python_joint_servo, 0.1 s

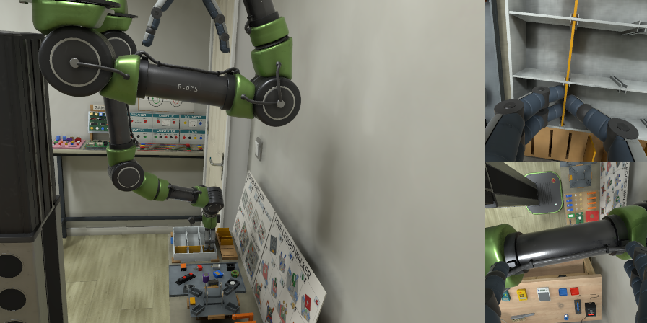R joints -4 76 129 -3 115 2, 274 -204 1618, 0 0 -100, 100 0 0, 126, tips 0 -75 146, 12 74 147, -12 74 147. L joints 17 -1 74 -38 -67 -93, 413 379 833, 0 -7 -100, -2 100 -7, 0, tips 0 6 145, 12 -8 146, -12 -9 146. Torso joints 829. Base. Camera 235 -981 1625, 20 93 -30, 98 -18 8
right.servo_j([-0.068, 1.323, 2.255, -0.048, 2.008, 0.032])
right.gripper.move(0.126)
right.move_thumb(0.000, -0.075, 0.146)
right.move_index(0.012, 0.074, 0.147)
right.move_middle(-0.012, 0.074, 0.147)
left.servo_j([0.300, -0.015, 1.295, -0.662, -1.174, -1.621])
left.gripper.move(0.000)
left.move_thumb(0.000, 0.006, 0.145)
left.move_index(0.012, -0.008, 0.146)
left.move_middle(-0.012, -0.009, 0.146)
torso.move(0.829)
base.move(0.000, 0.000, 0.000)

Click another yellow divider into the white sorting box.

right.servo_j([-0.067, 1.327, 2.256, -0.048, 2.004, 0.032])
left.servo_j([0.299, -0.023, 1.318, -0.659, -1.187, -1.631])
left.gripper.move(0.002)
left.move_thumb(0.000, 0.009, 0.145)
left.move_index(0.012, -0.011, 0.146)
left.move_middle(-0.012, -0.012, 0.146)
